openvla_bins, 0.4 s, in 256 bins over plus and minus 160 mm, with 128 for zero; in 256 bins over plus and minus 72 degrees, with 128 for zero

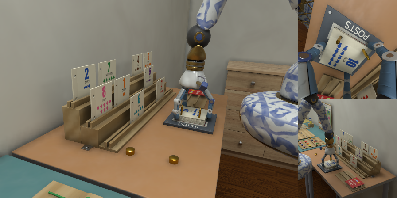R 143 43 742, -5 95 32, -93 -16 34, 116, tips 0 -66 147, 57 31 147, -58 32 146. Base. Camera 301, 5 -95 -31

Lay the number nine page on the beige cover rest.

128 126 128 128 128 128 223 128 124 128 130 129 128 125 129 128 128 128 128
